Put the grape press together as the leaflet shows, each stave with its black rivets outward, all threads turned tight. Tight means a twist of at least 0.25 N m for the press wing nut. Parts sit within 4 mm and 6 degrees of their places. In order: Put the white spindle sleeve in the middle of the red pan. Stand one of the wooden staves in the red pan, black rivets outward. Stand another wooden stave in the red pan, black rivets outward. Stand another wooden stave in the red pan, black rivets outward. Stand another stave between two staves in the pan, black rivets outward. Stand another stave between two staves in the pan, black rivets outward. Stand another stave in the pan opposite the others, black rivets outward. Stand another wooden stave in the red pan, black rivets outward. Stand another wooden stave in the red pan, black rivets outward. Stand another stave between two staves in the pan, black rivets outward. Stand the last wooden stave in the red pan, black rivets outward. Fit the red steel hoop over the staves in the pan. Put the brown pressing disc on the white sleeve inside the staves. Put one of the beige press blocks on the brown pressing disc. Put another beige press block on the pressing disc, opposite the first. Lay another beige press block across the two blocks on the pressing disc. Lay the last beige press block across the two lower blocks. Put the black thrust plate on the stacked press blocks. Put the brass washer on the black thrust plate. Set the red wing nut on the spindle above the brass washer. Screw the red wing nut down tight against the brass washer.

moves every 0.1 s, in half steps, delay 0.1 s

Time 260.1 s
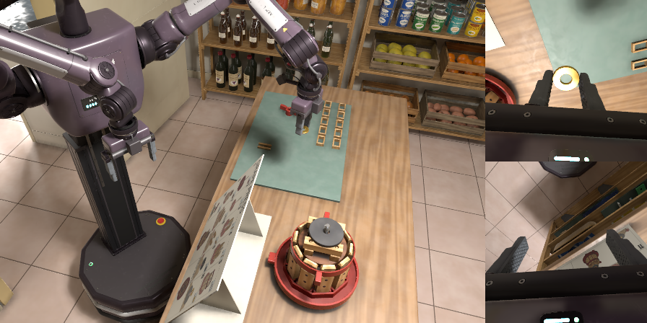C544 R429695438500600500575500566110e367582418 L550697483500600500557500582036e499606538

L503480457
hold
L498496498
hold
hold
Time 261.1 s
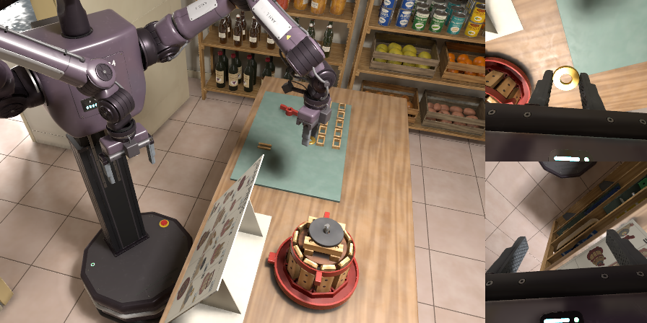C544 R429695433500600499578500562110e367582416 L553693464500600499560501580036e503605522

B541505443
B543506441
B541505444
B536504449
B529504459
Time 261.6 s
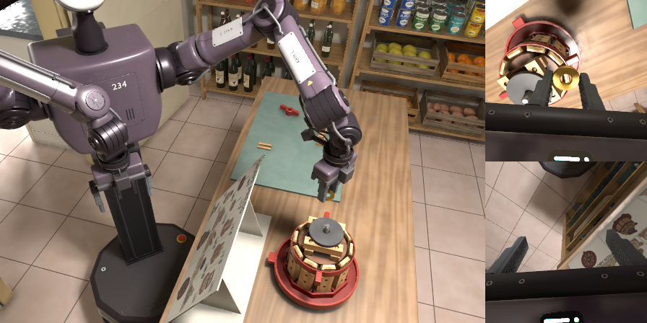C544 R430696407499600500590500544110e364582406 L558694410500600500575500566036e520605481

B520503472
B509501486
hold
hold
R496498504
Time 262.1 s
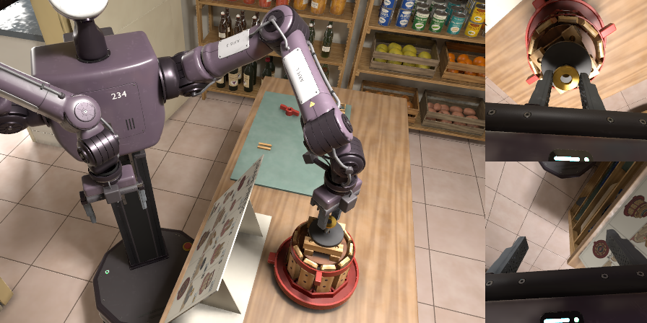C544 R428695400500600500593500538110e362581402 L555694394500600500580500560036e524605463

hold
hold
hold
hold
hold
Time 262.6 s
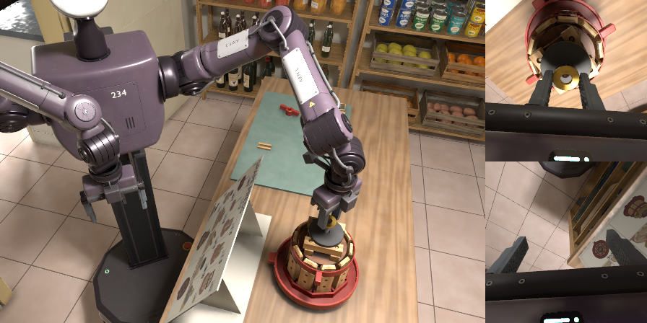C544 R428696400500600500593500538110e363582402 L556694394500600500580500560036e524605462

hold
L496508500
L498520496
L498522496
L498516498
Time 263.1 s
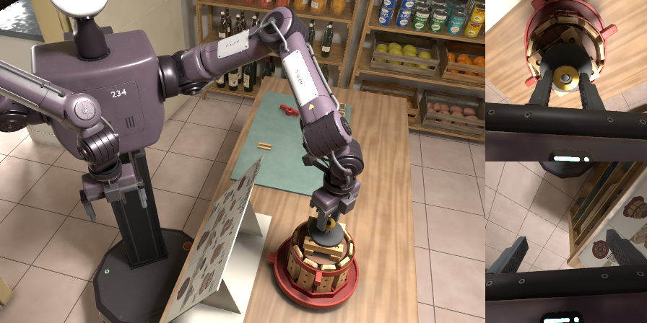C544 R428695400500600500593500538110e363582402 L556697394500600500580500560036e525606462

L496518502
L494522505
L496520502
L498514502
L498506500
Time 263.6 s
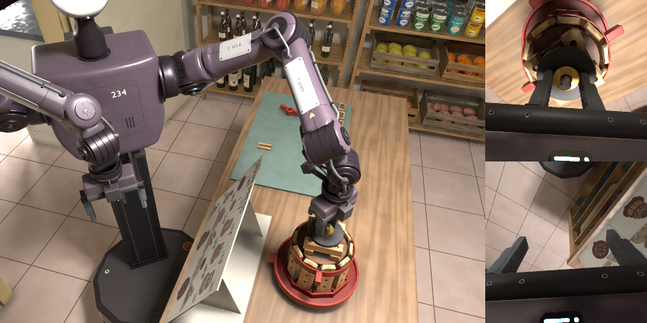C544 R428695400500600500593500538110e362582402 L556703394500600500580500560036e526609461

L496502502
hold
hold
L498502502500498500516
hold
L496502502500500500500
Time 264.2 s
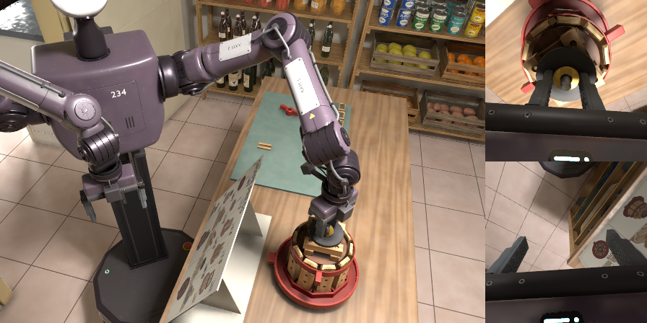C544 R428695400500600500593500538110e363582402 L556703394500600500580500560036e526609461

hold
L496498502
L496480502
L498458504
L504448518
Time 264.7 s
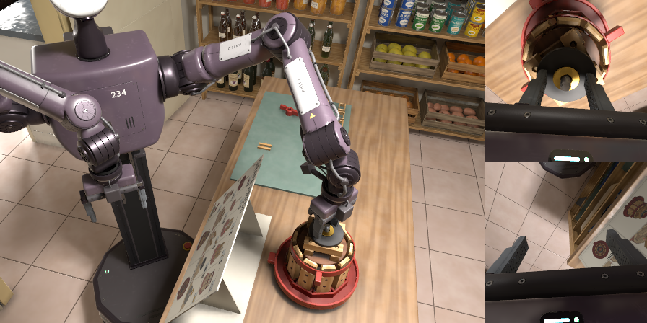C544 R428695400500600500593500538110e363582402 L555702394500600500580500560052e526608461

L508456537500498500500
L517474569500496500500
L524492594500496500497
L525502606500496500500
L522508608502496500497e504500578
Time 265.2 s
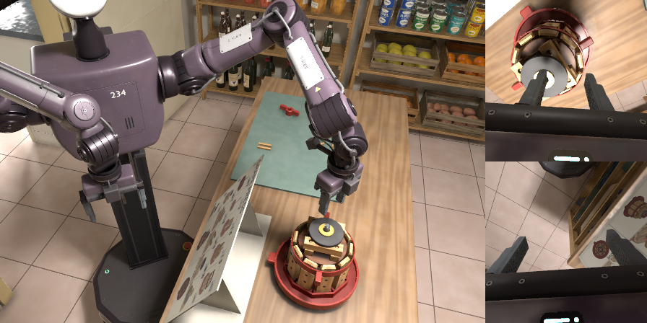C544 R428695400500600500593500538110e363582402 L560693411500600499578500563052e528606481

L518510609502496500497e496498577
L515510607502496500500e488496574
L514514607500496500500e486502574
L512514609500496500500e486508574
L510516610502496500500e481506570
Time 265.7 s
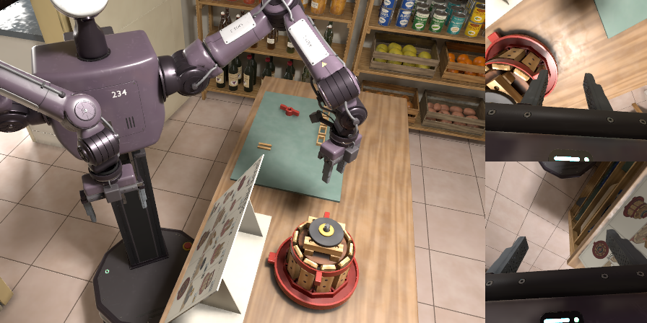C544 R428695400500600500593500538110e362582402 L566697437500600499576501565049e526606499

L508518610502494500500e474500561
L506518610e466492554
L502516610502496500500e466496554
L500518609502494500500
L500520609
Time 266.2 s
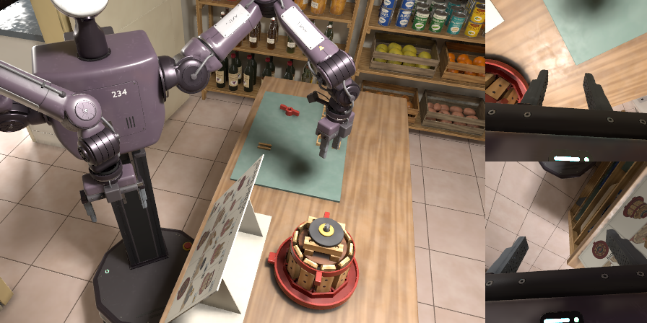C544 R428695400500600500593500538110e362582402 L568702467500600499573501568049e517606518

L500520609500496500500
L498520609500496500500
L494520609502496498500
L491520608502496498500
L489520608500494500500
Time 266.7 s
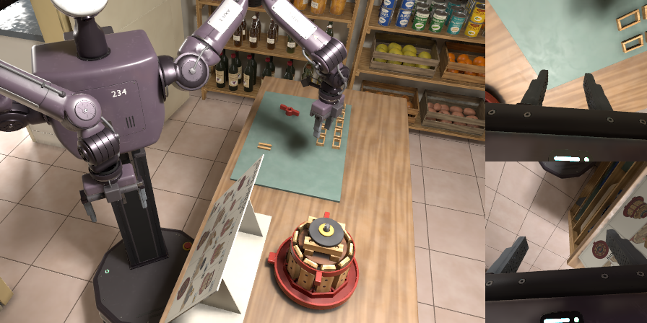C544 R428695400500600500593500538110e363582402 L568708497500600500571500571049e507604528

L489520608
L487522606500496500500
L485522606
L483524606502496500500e491500507
L481524605502494500500e496502504
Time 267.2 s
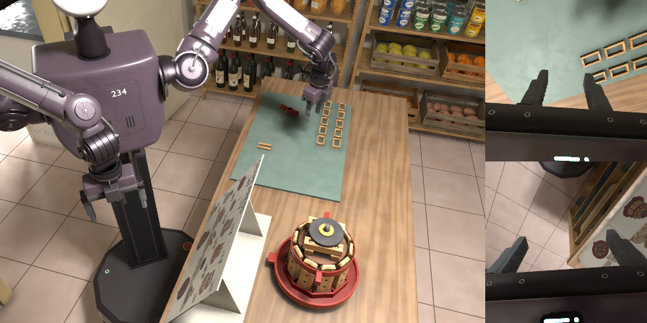C544 R428695400500600500593500538110e363582402 L565715527500600499568501574049e500604534

L479526603e495510511
L477526603500496498500e496518517
L473528603500496498500
L473530603500496500500
L472532596500496500500
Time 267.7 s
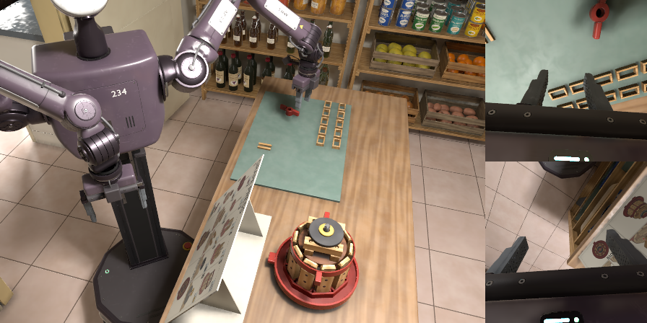C544 R428695400500600500593500538110e363582402 L560723556500600500565500576049e499607537

L473534587502496500500
L475534565502496500500
L483530544
L490518521
hold
